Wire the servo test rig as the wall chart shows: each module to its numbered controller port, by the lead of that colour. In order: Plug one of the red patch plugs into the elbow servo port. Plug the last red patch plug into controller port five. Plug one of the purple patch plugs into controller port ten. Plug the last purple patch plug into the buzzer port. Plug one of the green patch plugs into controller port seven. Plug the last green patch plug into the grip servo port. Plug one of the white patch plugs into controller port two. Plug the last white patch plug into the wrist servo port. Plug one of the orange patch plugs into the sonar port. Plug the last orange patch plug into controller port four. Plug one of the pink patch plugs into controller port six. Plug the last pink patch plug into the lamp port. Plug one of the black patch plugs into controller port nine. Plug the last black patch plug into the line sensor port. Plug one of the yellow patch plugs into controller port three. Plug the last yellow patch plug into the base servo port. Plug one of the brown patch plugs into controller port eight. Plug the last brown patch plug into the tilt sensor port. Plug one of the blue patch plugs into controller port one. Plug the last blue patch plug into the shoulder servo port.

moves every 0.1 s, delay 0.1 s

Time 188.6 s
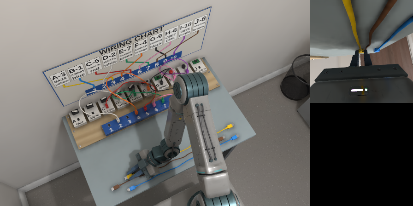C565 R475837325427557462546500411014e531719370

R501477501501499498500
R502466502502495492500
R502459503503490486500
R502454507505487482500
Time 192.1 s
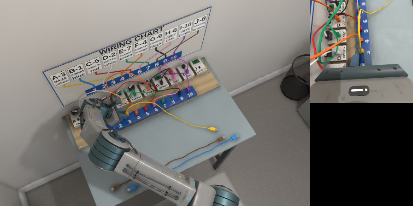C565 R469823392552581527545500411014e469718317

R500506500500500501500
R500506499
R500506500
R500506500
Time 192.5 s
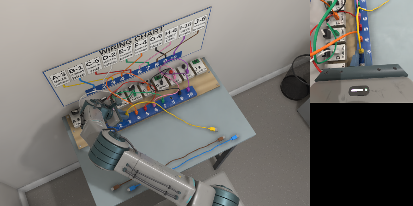C565 R469826392552581527545500411014e468719318

R500507500
R500508500
R500510500
R500511500
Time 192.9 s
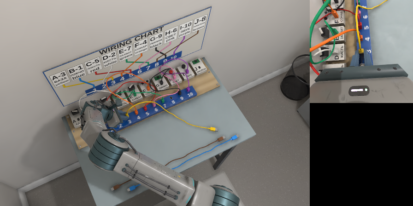C565 R469828392552581527545500411014e468721318

R500513500
hold
R500509500
hold
hold
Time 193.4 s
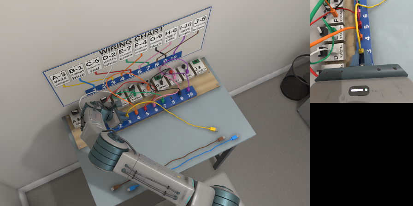C565 R469829392553581527545501411014e467723318

R500503500
R500499500
R500498499
hold
hold
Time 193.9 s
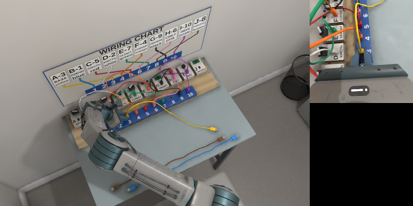C565 R469829392551582527545500411014e468721318

hold
R500500500500500500500
hold
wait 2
R500500500500500500510
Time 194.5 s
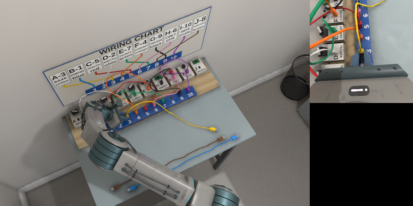C565 R469829392551581527545500411014e468721318

R500500500500500500508
hold
hold
R499497499
R495490496
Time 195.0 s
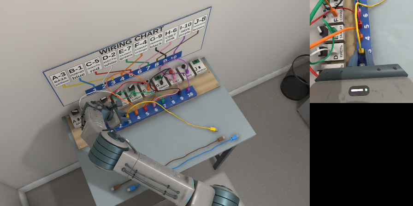C565 R469829392551581527545500411022e468721318

R490482493
R485473489
R482463487497497499500
R484450487489490498500
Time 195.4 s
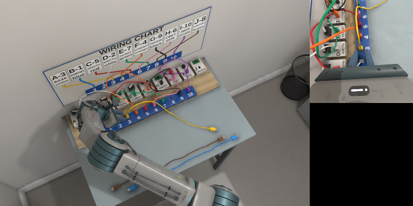C565 R464820388551582527546500411022e469714314

R494443490482483497500
R513444495477479497500
R532455497475478496500
R550473498475477496500
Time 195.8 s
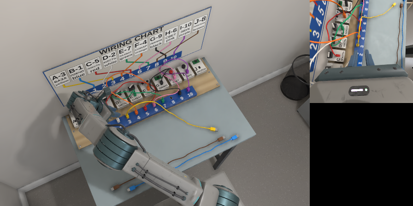C565 R465797384549585517566476429022e481695317

R562488497475477496500
R566496496475477496500
R567498497475477496500
R567499497475476496500
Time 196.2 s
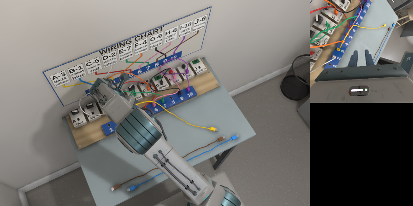C565 R491792383551586503582452469022e497684324

R566499497475476496500
R566499497475477496500
R567499498475477496500
R567499498475477496500
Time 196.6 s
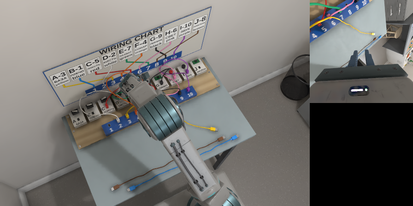C565 R519791382557582491582445518022e510680331

R567502498475477496500
R565508498475476496500
R561517499475476496500
R555530499475477496500
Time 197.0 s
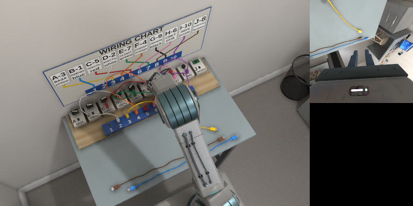C565 R548794381566573483564457563022e518682340

R546543499475477496500
R536552500476476496500
R526554501477477496500
R516549501480480497500
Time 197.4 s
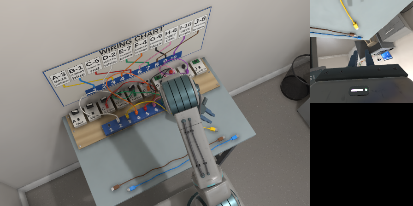C565 R567813381576563482535483592022e517699355

R509540501485485498500
R503529501493492499500
R500519500
R499509500
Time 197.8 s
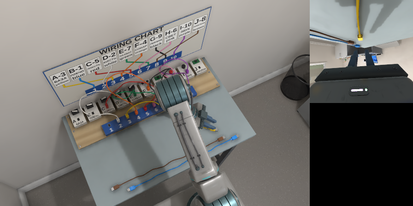C565 R570828381581557485518500598022e514712362

hold
R500500500
hold
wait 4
R501509500
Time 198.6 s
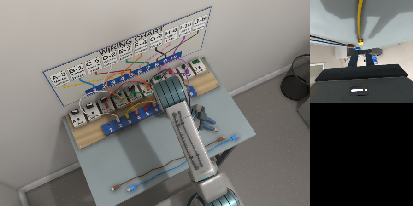C565 R570830381581557486518500598022e514713362

R501518500499500500500
R501520500
R500515501
R500508500
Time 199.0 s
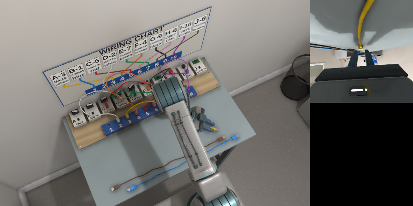C565 R570836381581557485518501598022e514720364

hold
hold
R500500500
R500500500500500500478
hold
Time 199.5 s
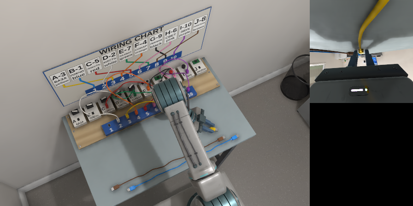C565 R570838381581557485518500598022e514720364

hold
hold
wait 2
R500489500
R499476500500500501500
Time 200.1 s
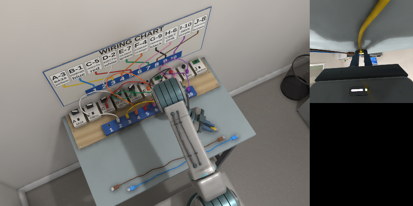C565 R570837381581557485518501598014e514719364

R496465500499499505500
R492458500499497509500
R486451501498496512500
R480448501498496513500
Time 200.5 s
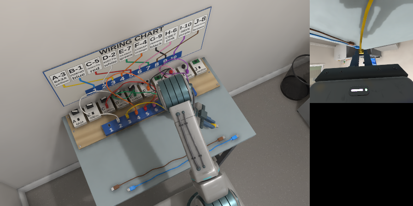C565 R568821381575564487514503599014e520698356

R475448501498496513500
R471449501498496513500
R466452501498496514500
R460457502498496514500
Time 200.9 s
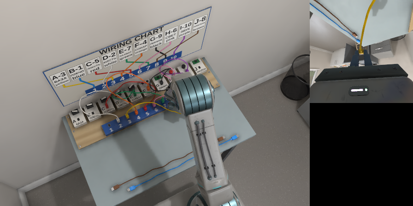C565 R556799382562578490507507600014e531677339

R452466502498496514500
R445476502497496514500
R440487502497496514500
R438494503498496514500
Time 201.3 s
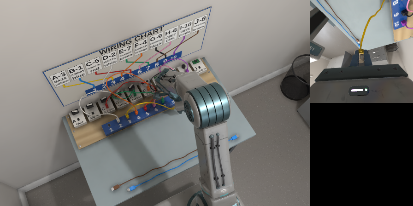C565 R535785383545589491498511599014e533670331

R437499503498496514500
R436502502498496514500
R436503502498496514500
R436502502498495514500
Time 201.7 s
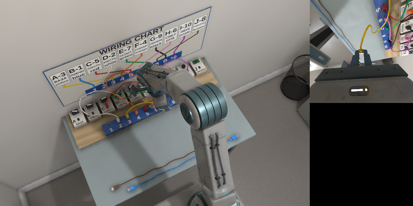C565 R508785384527596490490513599014e530673333

R436502502498495515500
R436502502499496515500
R437502502499496514500
R436501502498496514500
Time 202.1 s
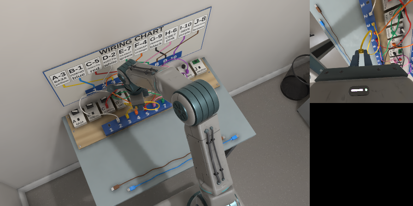C565 R480785384508599489480512597014e525678338

R435501502498496515500
R436501502498496515500
R436501501498496514500
R436501502499496514500
